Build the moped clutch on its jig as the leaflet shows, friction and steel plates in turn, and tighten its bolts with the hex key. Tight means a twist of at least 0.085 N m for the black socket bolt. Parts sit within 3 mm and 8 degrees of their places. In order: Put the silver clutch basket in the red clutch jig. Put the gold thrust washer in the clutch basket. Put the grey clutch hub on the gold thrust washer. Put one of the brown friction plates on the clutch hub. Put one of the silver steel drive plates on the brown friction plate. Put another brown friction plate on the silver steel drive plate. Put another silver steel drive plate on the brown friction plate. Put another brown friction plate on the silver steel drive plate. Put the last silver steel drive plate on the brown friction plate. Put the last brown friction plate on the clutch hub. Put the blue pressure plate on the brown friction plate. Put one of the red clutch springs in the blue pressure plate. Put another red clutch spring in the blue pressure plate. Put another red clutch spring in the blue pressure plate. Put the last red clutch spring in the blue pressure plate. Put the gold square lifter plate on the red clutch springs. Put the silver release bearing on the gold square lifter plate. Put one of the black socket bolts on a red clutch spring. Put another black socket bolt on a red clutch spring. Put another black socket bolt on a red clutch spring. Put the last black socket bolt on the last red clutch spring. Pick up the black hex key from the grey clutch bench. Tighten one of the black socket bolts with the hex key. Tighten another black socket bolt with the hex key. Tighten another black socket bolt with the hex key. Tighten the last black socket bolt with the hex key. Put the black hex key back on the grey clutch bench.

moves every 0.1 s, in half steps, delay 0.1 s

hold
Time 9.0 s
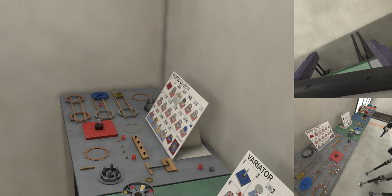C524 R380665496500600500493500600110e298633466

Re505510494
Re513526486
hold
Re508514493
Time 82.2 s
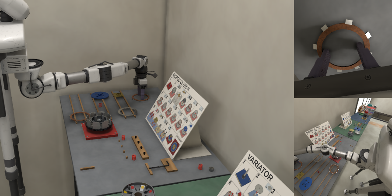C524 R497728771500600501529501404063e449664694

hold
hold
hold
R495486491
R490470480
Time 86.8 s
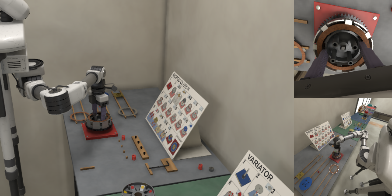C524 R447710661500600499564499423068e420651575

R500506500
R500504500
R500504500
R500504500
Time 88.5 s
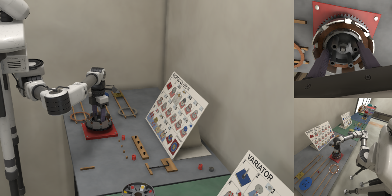C524 R447712661500600499564499423061e420652574

R500458500
R500452500
R500456500
R500468500502500501500
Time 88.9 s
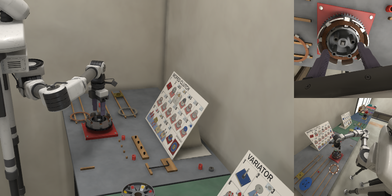C524 R447702661501600499564499423061e419648575

R500484500
hold
hold
hold
B500496500
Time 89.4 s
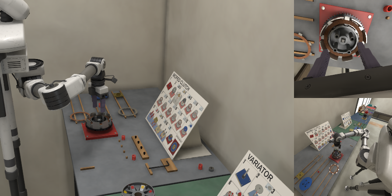C524 R447699661500600500564500423061e419646575

B502490500
R501500498 B503484500
B505478500
B506472500
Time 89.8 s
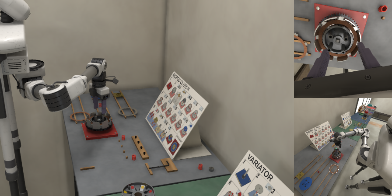C524 R449699657500600500564500423061e420646572

B507467500
B507463500
B507461500
B508459500
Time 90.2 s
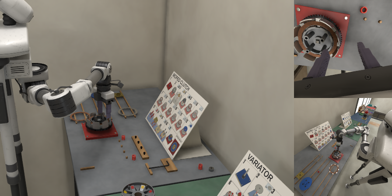C524 R457699644500600500564500423061e427646559

B508459500
B508460500
B508462500
B507465500
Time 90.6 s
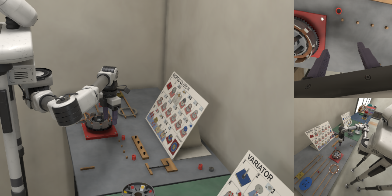C524 R465699628500600500564500423061e436646544

B506470500
B505475500
B504480500
B503486500
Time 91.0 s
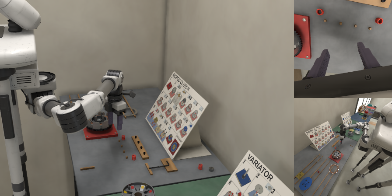C524 R471699617500600500564500423061e442646531

B501493500
hold
hold
hold
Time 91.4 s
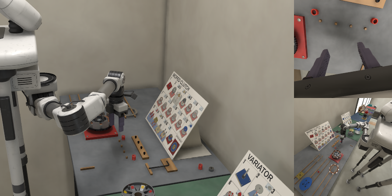C524 R472699614500600500564500423061e444647528

hold
hold
hold
R501494521500502500500
R505488546500506500489
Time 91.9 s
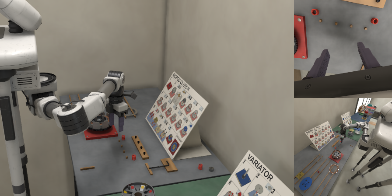C524 R472699614500600500564500423061e444646528

R507494579500512500500
R509504606500518500500
R511514621500522500500
R510518624500522500500
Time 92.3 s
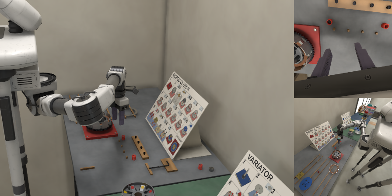C524 R474698630500600500557500418050e457641541

R510522624501522498500
R511524625501522498500
R511528625501520498500
R510530624502518501500
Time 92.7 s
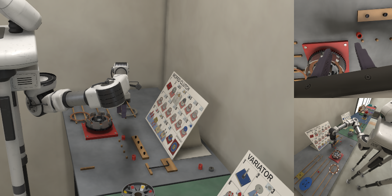C524 R475703657500600499543499410050e474637566

R510532624502516501500e539522623
R512534623501512498500e530528623
R510536622501508498500
R510540620
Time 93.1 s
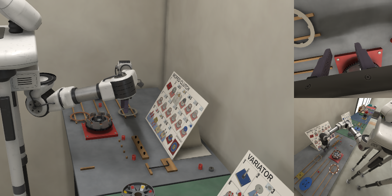C524 R477709683500600499532499405050e483641594

R511544616
R510546604
R508542577
R506534547
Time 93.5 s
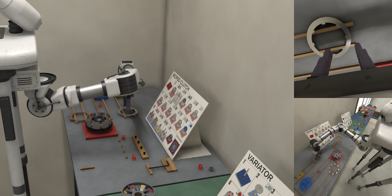C524 R479718708500600499530500405050e483648618

R505520522
hold
hold
hold
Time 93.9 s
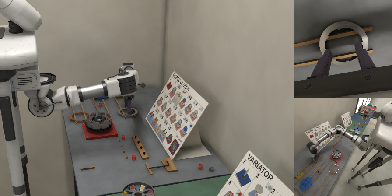C524 R479723715500600500530500405050e482651625

R501514498
R501528498500502500513
R499522497
hold
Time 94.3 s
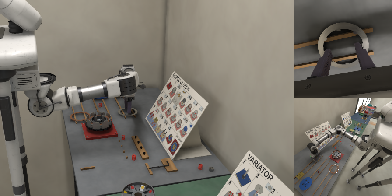C524 R479726714500600500530500404050e483653625

R500500500
hold
hold
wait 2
R497480496
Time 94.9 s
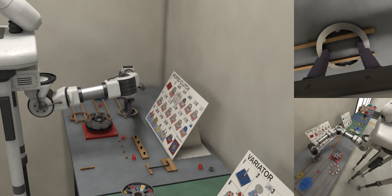C524 R479727714500600500529500404060e483653625

R494456488
R481434466
R465426443
R451432421
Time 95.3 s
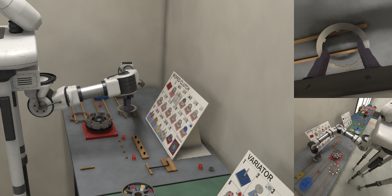C524 R477719711500600500529500404060e483648621

R443444411500500500500
R438456402
R435464398
R434472398e488478408
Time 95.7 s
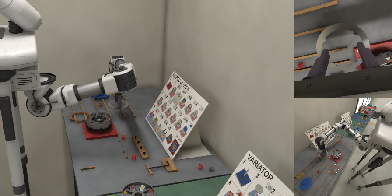C524 R466706692501600501529500404060e482638603

R435480398
R437492399
R442502408
R457514433
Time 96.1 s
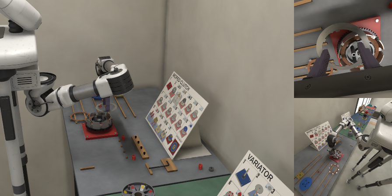C524 R453702670501600500529500404060e479633584

R476522462
R490516484
hold
hold
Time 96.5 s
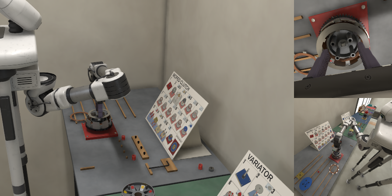C524 R447705660500600500529500404060e477634576

hold
R500502500
R498504499
R497506501
R499508502
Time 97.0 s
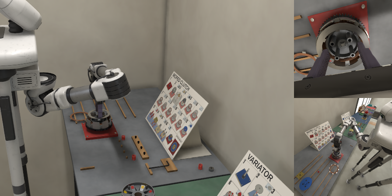C524 R447706660500600500529500404060e477634576

R500510500
R500510500
R500510500
R500510500
